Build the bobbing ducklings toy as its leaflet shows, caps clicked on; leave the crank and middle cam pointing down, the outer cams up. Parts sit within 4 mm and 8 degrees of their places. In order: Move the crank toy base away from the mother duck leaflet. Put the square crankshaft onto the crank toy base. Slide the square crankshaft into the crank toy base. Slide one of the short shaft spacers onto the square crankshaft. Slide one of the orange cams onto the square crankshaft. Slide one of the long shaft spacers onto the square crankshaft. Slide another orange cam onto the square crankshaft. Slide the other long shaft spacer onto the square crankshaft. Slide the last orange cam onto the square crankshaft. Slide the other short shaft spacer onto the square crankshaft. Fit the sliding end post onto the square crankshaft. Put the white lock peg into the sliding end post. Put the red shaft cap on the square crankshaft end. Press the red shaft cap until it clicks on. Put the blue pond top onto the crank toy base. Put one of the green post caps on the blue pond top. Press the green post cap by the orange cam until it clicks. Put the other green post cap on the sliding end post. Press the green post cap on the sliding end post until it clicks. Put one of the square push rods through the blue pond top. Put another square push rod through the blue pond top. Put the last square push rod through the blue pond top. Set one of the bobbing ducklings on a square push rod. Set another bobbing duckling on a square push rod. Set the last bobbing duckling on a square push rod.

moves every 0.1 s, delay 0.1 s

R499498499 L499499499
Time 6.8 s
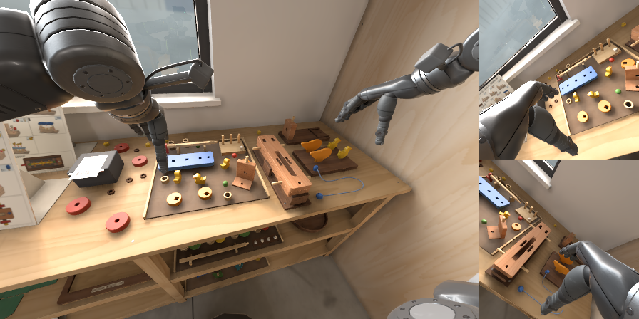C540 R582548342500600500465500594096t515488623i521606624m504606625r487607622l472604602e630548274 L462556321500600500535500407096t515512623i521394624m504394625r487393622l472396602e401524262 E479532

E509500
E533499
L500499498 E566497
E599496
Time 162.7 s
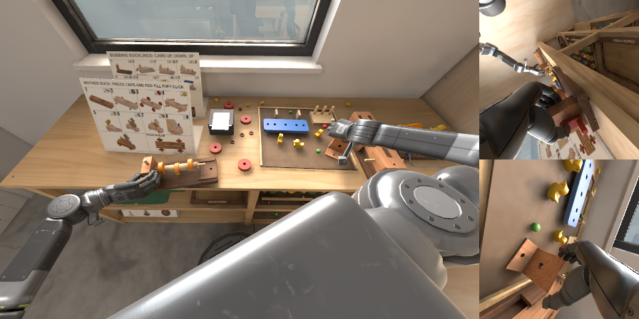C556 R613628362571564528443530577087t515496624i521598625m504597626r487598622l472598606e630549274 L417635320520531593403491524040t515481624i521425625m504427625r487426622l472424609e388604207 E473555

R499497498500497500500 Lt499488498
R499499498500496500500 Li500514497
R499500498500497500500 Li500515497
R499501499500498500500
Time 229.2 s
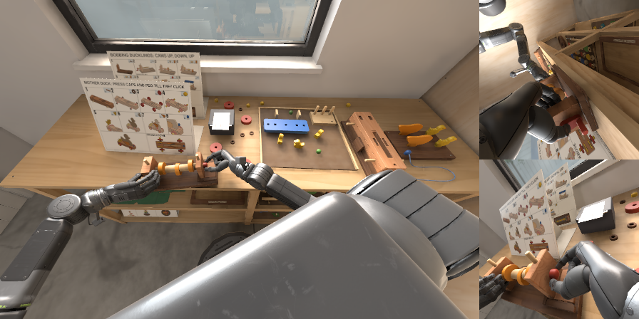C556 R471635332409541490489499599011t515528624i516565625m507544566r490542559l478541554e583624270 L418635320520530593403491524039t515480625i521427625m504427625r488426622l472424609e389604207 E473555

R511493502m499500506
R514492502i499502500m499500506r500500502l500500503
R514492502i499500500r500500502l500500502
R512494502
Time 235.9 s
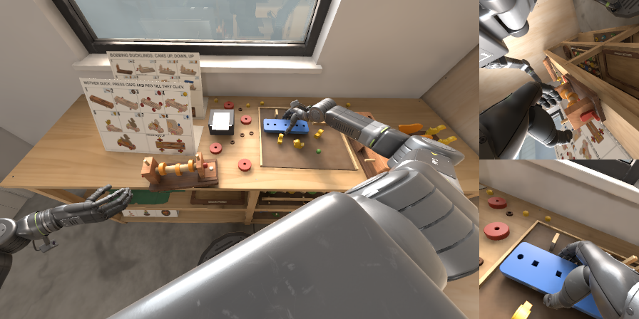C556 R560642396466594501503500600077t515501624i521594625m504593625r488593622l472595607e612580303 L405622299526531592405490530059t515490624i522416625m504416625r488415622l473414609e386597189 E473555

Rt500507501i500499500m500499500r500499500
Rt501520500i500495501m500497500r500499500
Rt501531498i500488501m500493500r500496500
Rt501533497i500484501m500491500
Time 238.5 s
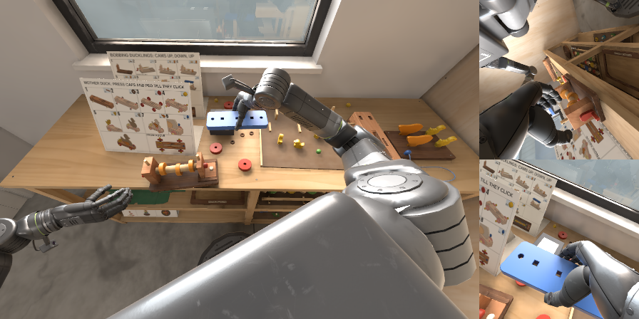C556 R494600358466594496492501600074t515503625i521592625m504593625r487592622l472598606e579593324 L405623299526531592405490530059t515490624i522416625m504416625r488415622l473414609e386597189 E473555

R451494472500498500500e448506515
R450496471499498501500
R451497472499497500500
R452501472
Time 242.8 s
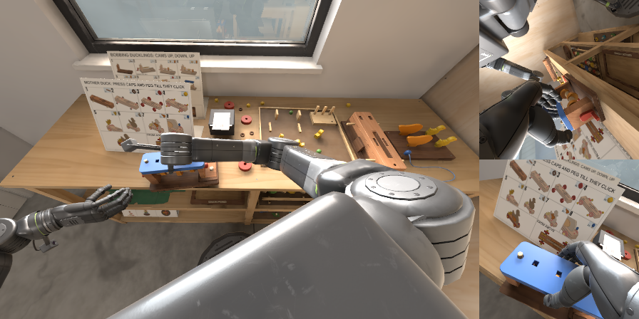C556 R443620328467594494486501599080t515500624i521595625m504595625r487595622l473598605e535602323 L405623299526531592405490530059t515490624i522416625m504416625r488415622l473414609e387597189 E473555

R501487501t500493500i500505500m500505500r500505500l499505497
R500482501m500503500l499505498e494491506
R499480501l499503498
R499483501l500501500
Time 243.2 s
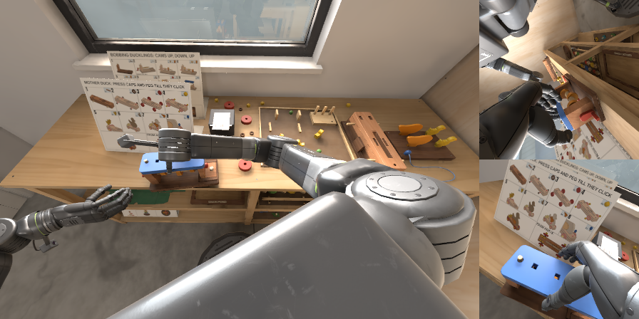C556 R443615328467594494486501599093t515493624i521600625m504601625r487600622l472601604e534600324 L405623299526531592405490530059t515490624i522416625m504416625r488415622l473414609e387597189 E473555

R499488501l500498501
R500493501
hold
hold
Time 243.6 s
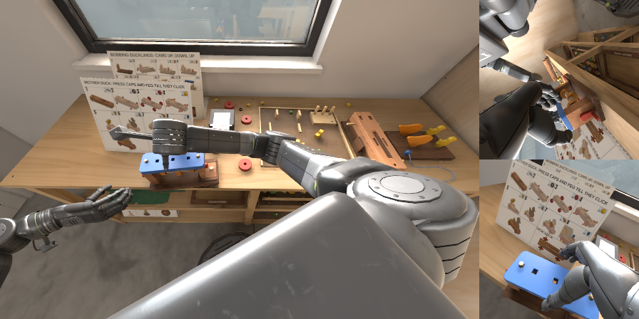C556 R442610329467594494486502599093t515493624i521600625m504601625r487600622l472601604e532597325 L405623299526531592405490530059t515490624i522416625m504416625r488415622l473414609e387597189 E473555

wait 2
Rt500499500i501502500m500501500r500492500l500498501
Rt501497499i502504499m501503500r501465494l502482505
Rt501496499i502504499m502505500r502445472l505451497
Rt500496499i502503499m502505500r503450449l507440470
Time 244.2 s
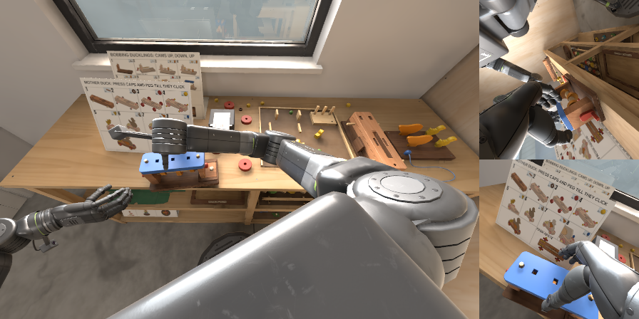C556 R442610329467594494486501599096t515491624i522603625m505602625r488579620l473590608e532597325 L405622299526531592405490530059t515490624i522416625m504416625r488415622l473414609e387597189 E473555

Rt500497499r502475454l505459452
Rr501493474l502485461
Rr500499494
Rr500500498l500501496
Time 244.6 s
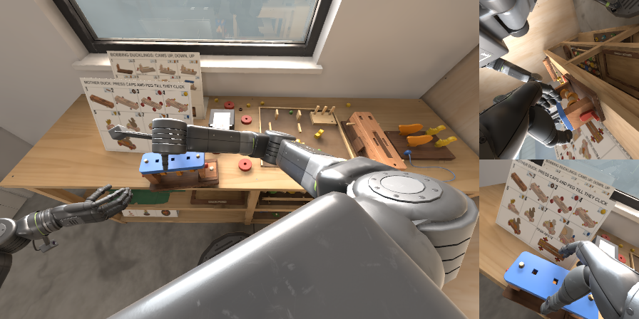C556 R442610329467594494486501599096t515488623i524605624m506606625r490540570l479538564e532597325 L405622299526531592405490530059t515490624i522416625m504416625r488415622l473414609e387597189 E473555

Rr500501497l500501497
hold
Rr500500498
Rl501500499
Rr500500499
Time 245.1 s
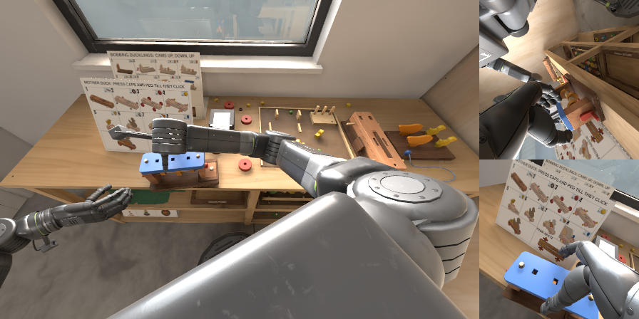C556 R442610329467594494486501599096t515487623i524605624m506606625r490540566l479539560e532597325 L405622299526531592405490530059t515490624i522416625m504416625r488415622l473414609e387597189 E473555

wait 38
R502498500501498500500t500510502i500491501m500496500
R504495501501495500500t500515502i500486501m500490500
R509491502501491499500t500516501i500485501m500488500
R513488503500487498500t500512500i500487500m500488500
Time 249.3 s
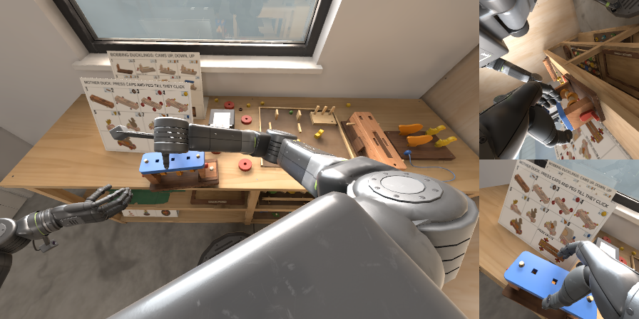C556 R443609329468594493481501598084t515498625i524594625m506600625r490540566l479539560e533597326 L405623299526531592405490530059t515490624i522416625m504416625r488415622l473414609e387597189 E473555

R518486504500484497500t500510500i500487500m500488500
R522485505501481497500t500512500i500488500m500488500
R527487506502480497500t500514500i500488500m500488500
R531489507502480497500i500495500m500488500e539487510
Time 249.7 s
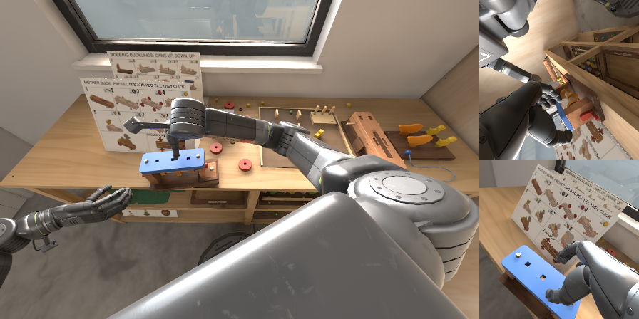C556 R450604330474596488458501591055t515512625i524579625m506585625r490540566l479539560e541593330 L405622299526531592405490530059t515490624i522416625m504416625r488415622l473414609e387597189 E473555

R534492508501481498500t500502500i500495500m500489500e543487507
R538494508501481498500t500502500m500495500
R541496508502480498500i500498500m500499500
R543498509502480498500t500511498i499495499m500496499r500500498l500500498
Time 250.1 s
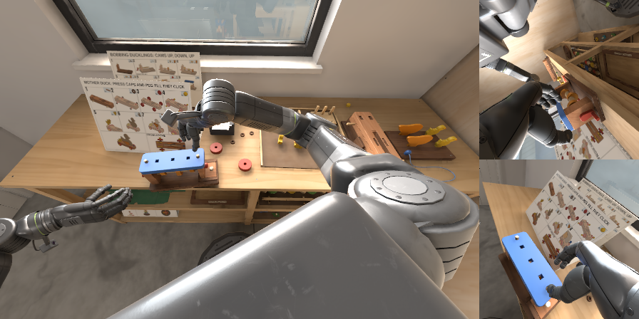C556 R467601334482597484433500574039t515519625i524573625m506574625r490540566l479539560e564587333 L405622299526531592405490530059t515490624i522416625m504416625r488415622l473414609e386597189 E473555

R546500510502480497500t500501500i500499500m500499500r500499500l500499500
R549502510503481497500t500508499i500496500m500495499r500500499l500500499
R550504510503480498500t500496501i501502501m500501501r500500501l500500501
R551506510503480499500i500502500m500501500
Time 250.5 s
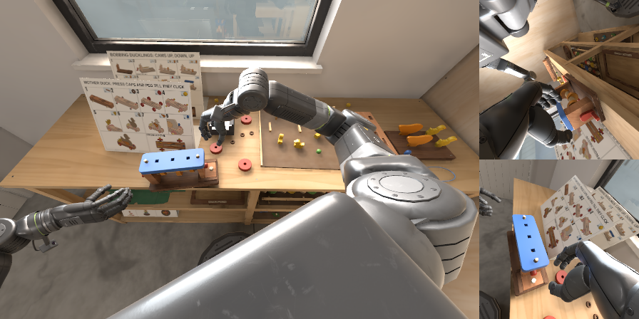C556 R483601337490598484417500556030t515525624i524570625m506571625r490540565l479539559e580583330 L405622299526531592405490530059t515490624i522416625m504416625r488415622l473414609e386597189 E473555

R553507512502480499500
R553508511503481499500t500498500
R553509511503481499500
R554511511503481499500
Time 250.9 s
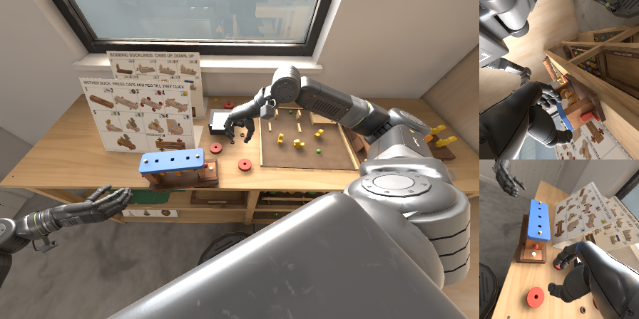C556 R505605342495599486405500531036t515521625i524572625m506573625r490540566l479539560e600575320 L405622299526531592405490530059t515490624i522416625m504416625r488415622l473414609e386597189 E473555

R553512511503481499500
R554513511503481499500
R554514511503480499500
R553515511503480500500
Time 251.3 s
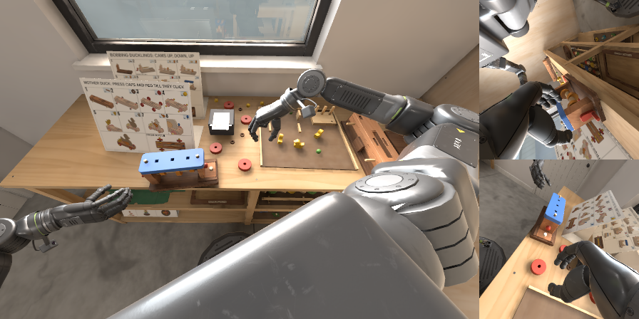C556 R530611347500600490400500501036t515521624i524572625m506573625r490540566l479539560e615561308 L405622299526531592405490530059t515490624i522416625m504416625r488415622l473414609e386597189 E473555

R552515510503481500500 L500500500
R552516510504481500500
R550516510503480500500
R550517510503480500500
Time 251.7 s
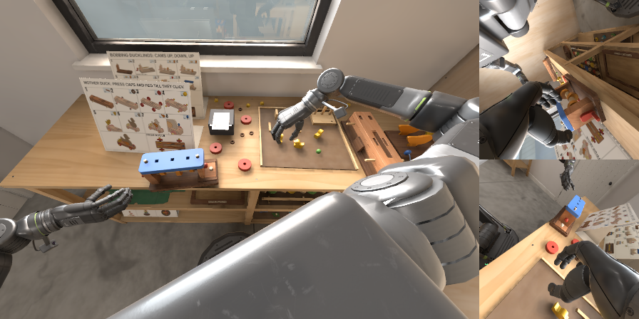C556 R551617351501600495403500475036t515521624i524572625m506573625r490540566l479539560e619554304 L405622299526531592405490530059t515490624i522416625m504416625r488415622l473414609e386597189 E473555

R549518510503480501500
R548519509503481501500
R546520509503483501500
R547521509502486500500
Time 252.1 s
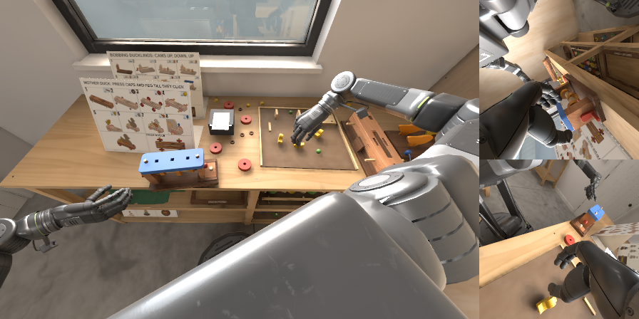C556 R571625355500600499413499451036t515521624i524572625m506573625r490540566l479539560e619555304 L405622299526531592405490530059t515490624i522416625m504416625r488415622l473414609e386597189 E473555

R546522510501491500500
R544524509501494499500
R537523508
R529520506
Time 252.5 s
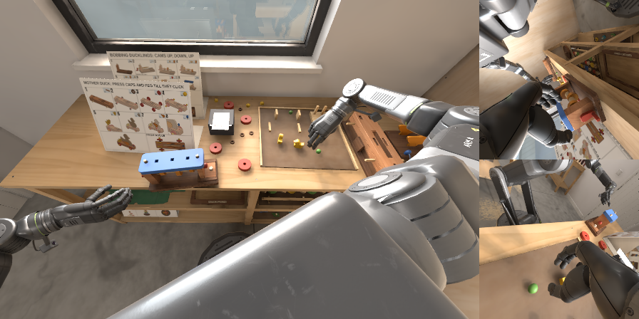C556 R587633359499600501418500443036t515521624i524572625m506573625r490540566l479539560e617560305 L405622299526531592405490530059t515490624i522416625m504416625r488415622l473414609e386597189 E473555

R519514504
R511509502
hold
R500500501
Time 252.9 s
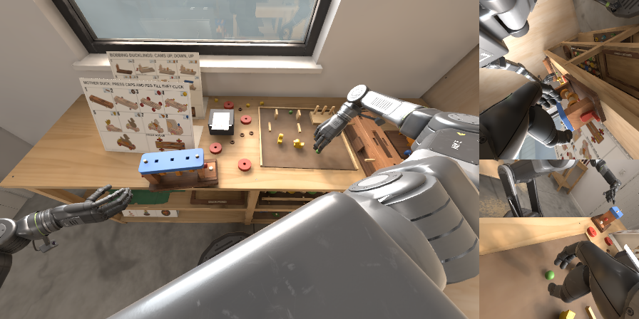C556 R595639360500600501418500442036t515521624i524572625m506573625r490540566l479539560e616565306 L405622299526531592405490530059t515490624i522416625m504416625r488415622l473414609e386597189 E473555

R499499501500500500500
R499499500
hold
R498502499
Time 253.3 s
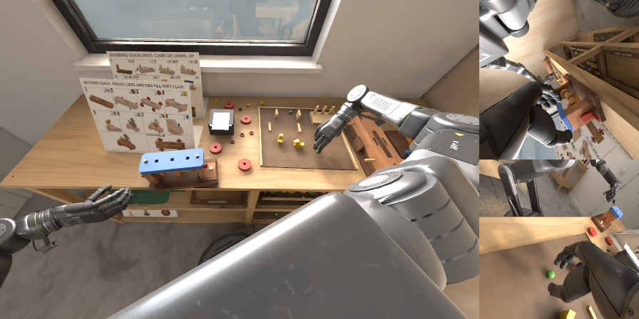C556 R595639360500600501418500442036t515521624i524572625m506573625r490540566l479539560e615565307 L405622299526531592405490530059t515490624i522416625m504416625r488415622l473414609e386597189 E473555

R498508498
R497512497499500500500
R498514498e497505502
R498511499
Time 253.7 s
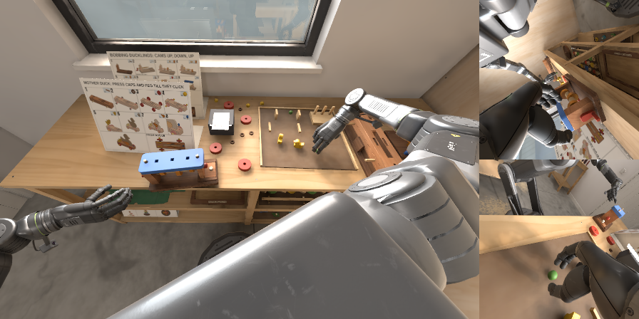C556 R594643359499600500418499442036t515521624i524572625m506573625r490540566l479539560e615567307 L405622299526531592405490530059t515490624i522416625m504416625r488415622l473414609e386597189 E473555

R499505500
R499501500t500505500i500496500m500495500
R499500500
R499500500t500505500i500496500
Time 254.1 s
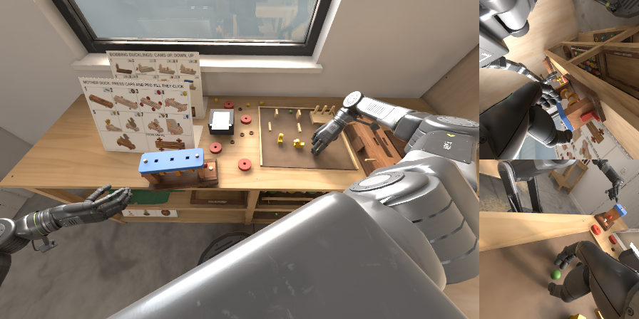C556 R594645359499600500418499442032t515523624i524571625m506571625r490540566l479539560e614567307 L405622299526531592405490530059t515490624i522416625m504416625r488415622l473414609e386596189 E473555

Rt500505500i500496500m500495500
Rt500504500i500496500m500495500
Rt500504500i500496500
Rt500504500i500495500m500495500
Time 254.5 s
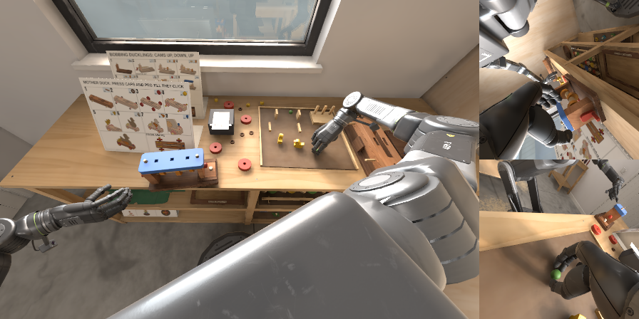C556 R594645359499600500418499442021t515529624i524566625m506564625r490540566l479539560e614567307 L405622299526531592405490530059t515490624i522416625m504416625r488415622l473414609e386596189 E473555

Rt500504500i500496500m500495500
Rt500504500i500495500m500495500
Rt499500500i500495500m500501500
Ri500497500m500501500
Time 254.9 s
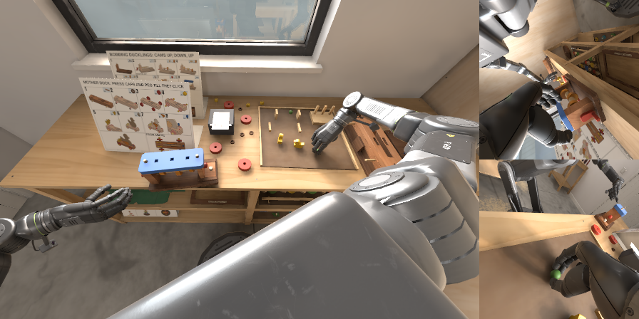C556 R594645359499600500418499442015t515531625i524561626m506561626r490540566l479539560e614567307 L405622299526531592405490530059t515490624i522416625m504416625r488415622l473414609e386596189 E473555

Rt500507498i500499499m500497498r500500499
Rt501513497i499498499m500494498r500500497l501500497
R499500500t502509498i499499499m500496499
R498500500t501508498i499496499m500496499r500500497
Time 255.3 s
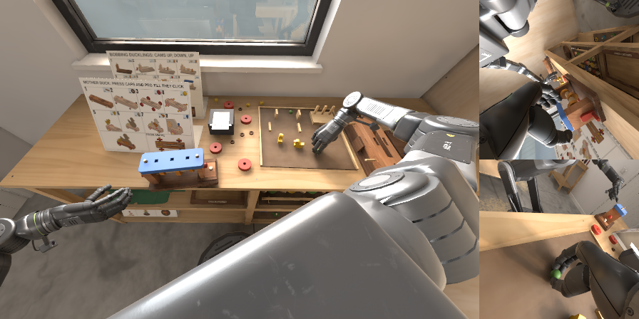C556 R594645359499600500418499442013t515533624i524561626m506561625r490540564l479539557e614567307 L405622299526531592405490530059t515490624i522416625m504416625r488415622l473414609e386596189 E473555

Rt501509497i499495498m500495498r500500497l501500497
Rt501510497m500494498
Ri499495498r500500497
Rr500500497l500500498
Rt501511497l500500498
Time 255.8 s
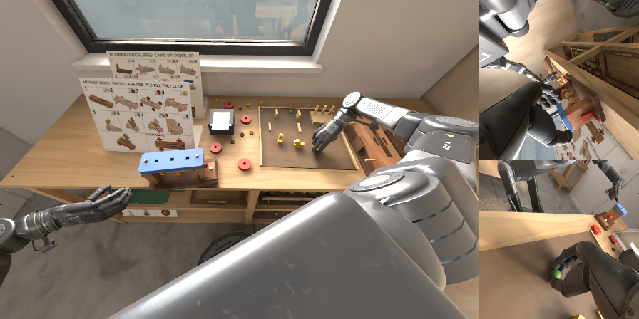C556 R594645359499600500418499442013t516533624i523561625m506560625r490540560l479539555e614568307 L405622299526531592405490530059t515490624i522416625m504416625r488415622l473414609e386596189 E473555

R499497500r500501497
R498494499l500501498
R493487499500499499500i499495499
R487480498500498499500t501512496r499501499
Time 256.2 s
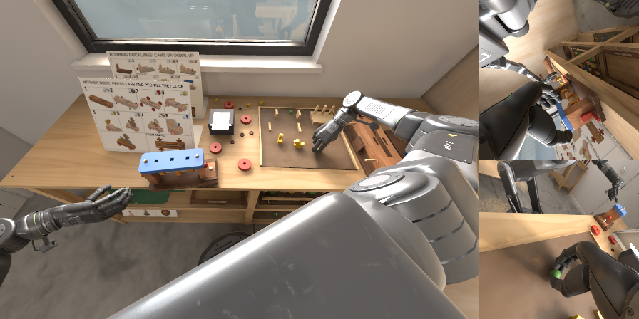C556 R593644359500600500418499442013t516533624i523561625m506560625r490540557l479540552e615567307 L405622299526531592405490530059t515490624i522416625m504416625r488415622l473414609e386596189 E473555

R476473496500497500500i499494498m500494497r499501499l500501499
R465471493500496500500
R456471491500496500500r500502499
R451473490500496501500t501513496l500501500
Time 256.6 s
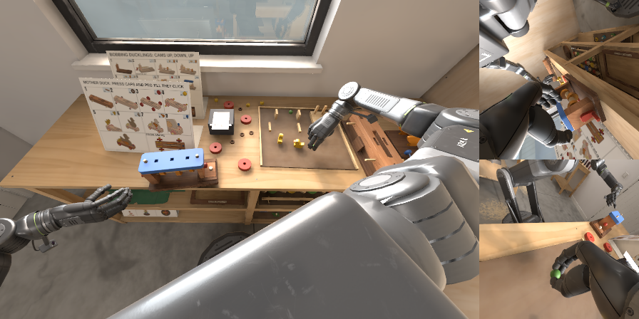C556 R582634357500600500421500438012t516533624i523561625m507560625r490541556l478541551e616562306 L405622299526531592405490530059t515490624i522416625m504416625r488415622l473414609e386596189 E473555

R448476490500497501500t501514496i499493498m499493497
R447479490500497501500
R446480490500497501500
R447481490500497500500
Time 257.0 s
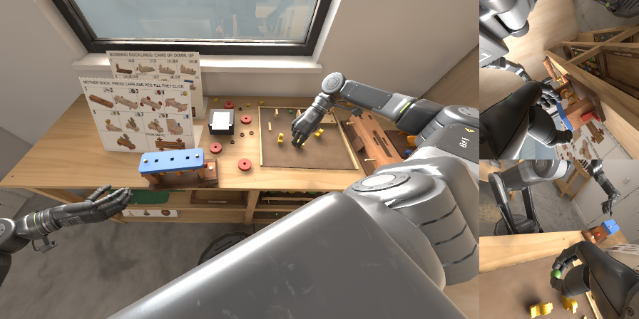C556 R559623352500600500425500434012t516533624i524561625m506560625r490543556l478542551e615563308 L405622299526531592405490530059t515490624i522416625m504416625r488415622l473414609e386596189 E473555

R446482490500497500500t501511497i499494498m500494498
R446483490500497500500t500509497i499495498m500495498e480518518
R445483489500497501500
R445484489500497501500i499495499
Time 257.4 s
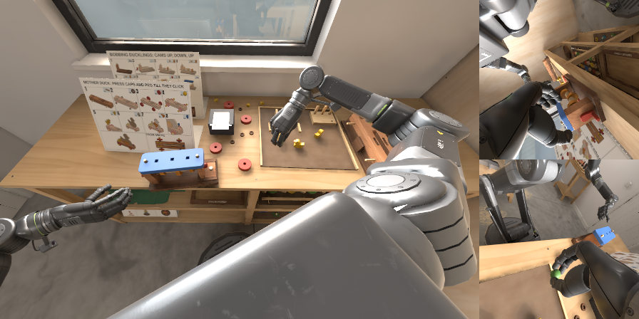C556 R537617348500600501427500431012t515533624i524561625m506560625r490543556l478542551e607571315 L405622299526531592405490530059t515490624i522416625m504416625r488415622l473414609e386597189 E473555

R445485489t501510497
R446485490500498501500
R446486489500497501500
R445487489500497500500
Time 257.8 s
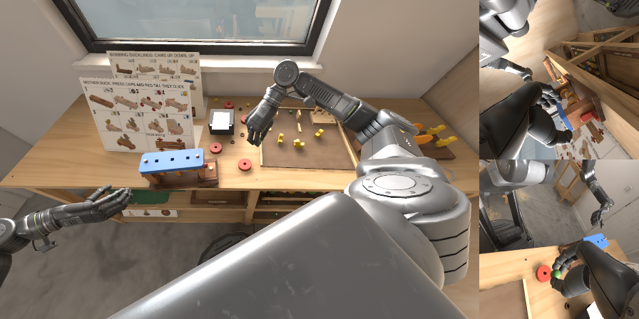C556 R517611344499600501429500429012t516533624i524561625m506560625r490543556l478542551e597577322 L405622299526531592405490530059t515490624i522416625m504416625r488415622l473414609e386597189 E473555

R445488489500498500500
R445488489500498501500
R445489489500497501500
R446489489501497500500
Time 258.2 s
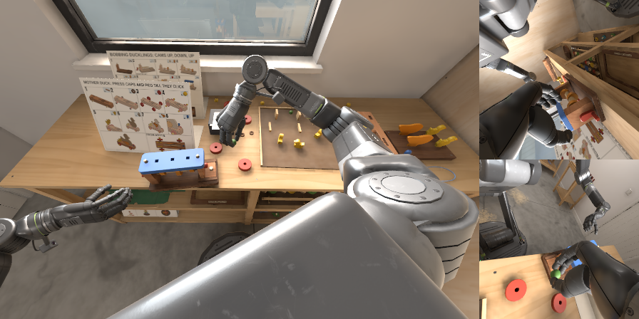C556 R495607340499600500432500427012t516533624i524561625m506560625r490543556l478542551e578582331 L405622299526531592405490530059t515490624i522416625m504416625r488415622l473414609e386597189 E473555

R444490489501497500500t501511497i499494498e449497513
R445491489500498501500m500494498
R446493489500498501500t501513496i499493497m500493497
R446494488500497501500t501514496
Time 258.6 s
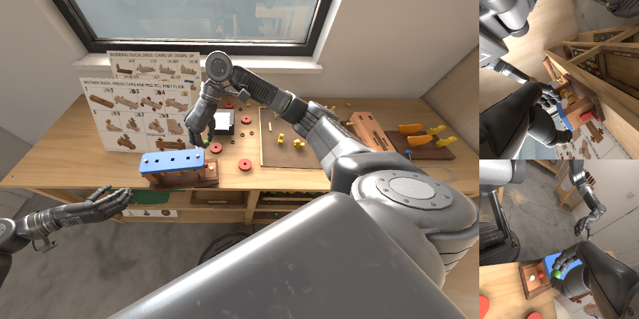C556 R472603335499600500435500424012t516533624i524560625m506560625r490543556l478542551e557581336 L405622299526531592405490530059t515490624i522416625m504416625r488415622l473414609e386597189 E473555

R445496488501497501500
R444497488501497501500
R445500489501497501500i498494498
R447503489501496501500
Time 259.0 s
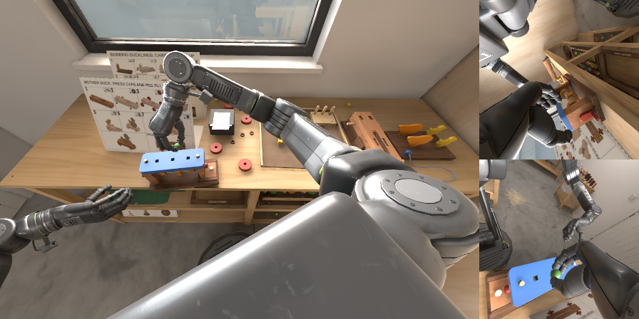C556 R449602331499600501438500421011t516533624i524560625m506560625r490543556l478542551e535579336 L405623299526531592405490530059t515490624i522416625m504416625r488415622l473414609e387597189 E473555

R449508490501496501500
R453512490500496501500
R461515492500496501500e461488484
R470516493501496501500e471486488
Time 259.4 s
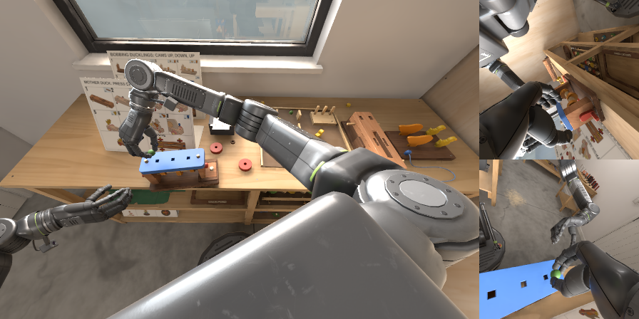C556 R428606326499600501443500418012t516533624i524560625m506560625r490543556l478542551e514575330 L405623299526531592405490530059t515490624i522416625m504416625r488415622l473414609e387597189 E473555

R482512497e482489492
R491508498e490494495
R498503500500500501500e496497498
R500501500t501509498i499496499m500495498e498499499
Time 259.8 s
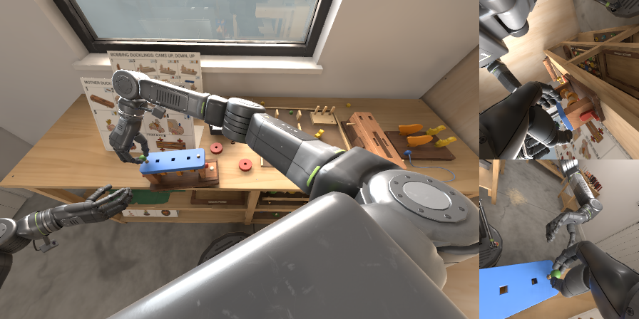C556 R421611325499600501446501416012t516533624i524560625m506560625r490543556l478542551e505571326 L405623299526531592405490530059t515490624i522416625m504416625r488415622l473414609e387597189 E473555

hold
hold
hold
hold
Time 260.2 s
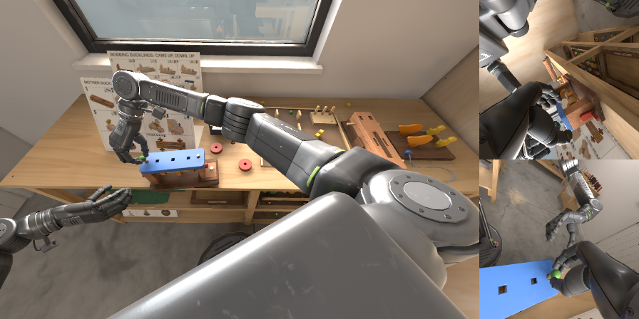C556 R421611325499600501446500416012t516533625i524561625m506560625r490543556l478542551e505571326 L405623299526531592405490530059t515490624i522416625m504416625r488415622l473414609e387597189 E473555

hold
R503498499
hold
hold
R502499500
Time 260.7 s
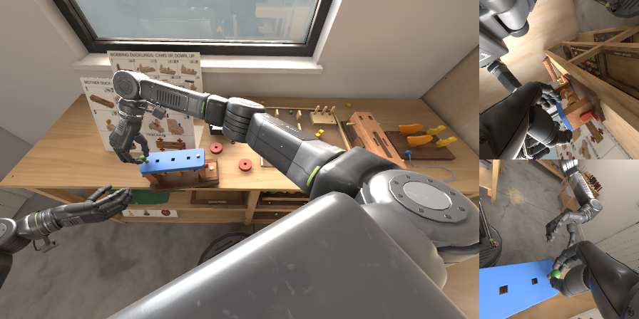C556 R421611325499600501446500416012t516533625i524561625m506560625r490543556l478542551e505571326 L405623299526531592405490530059t515490624i522416625m504416625r488415622l473414609e387597189 E473555

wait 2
R502499500500500502500t499509497
R503499500499500504500e507501505
R504500501499500505500e510501506
R505502502499500506500e511503507
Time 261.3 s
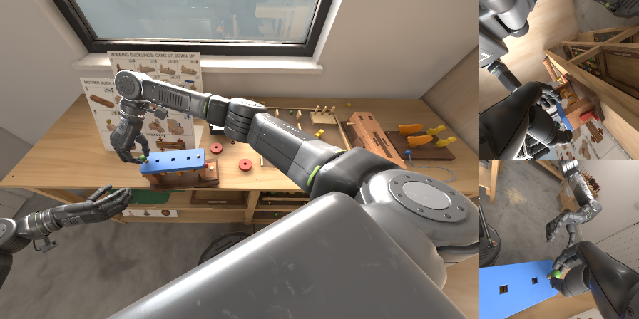C556 R421611325495600501446498416012t515533624i524561625m506560625r490543556l478542551e508571328 L405623299526531592405490530059t515490624i522416625m504416625r488415622l473414609e387597189 E473555

R503504500
R502507500499500502500
R501505499
R501504500
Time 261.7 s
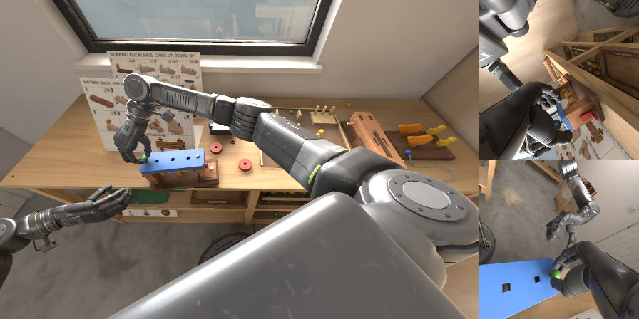C556 R422613326491600500446495416012t515533624i523561625m506560625r490543556l478542551e510573329 L405623299526531592405490530059t515490624i522416625m504416625r488415622l473414609e387597189 E473555

Rt500510497i499495499
hold
R502499500
Ri499494498
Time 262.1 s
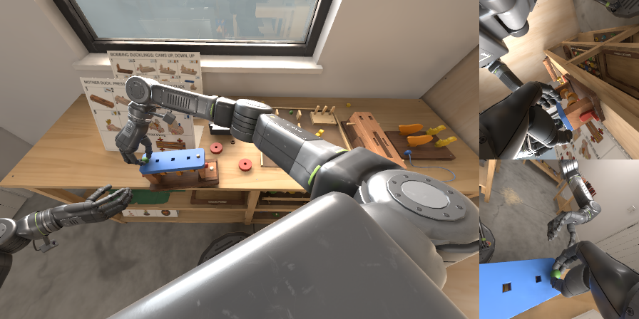C556 R422614326491600499446494416012t515533624i524561625m506560625r490543556l478542551e510573329 L405623299526531592405490530059t515490624i522416625m504416625r488415622l473414609e387597189 E473555

hold
Rt500505499i500497499m500497499
R501500500t501500500i500501500m500499500
R501501500t500499500m500501500
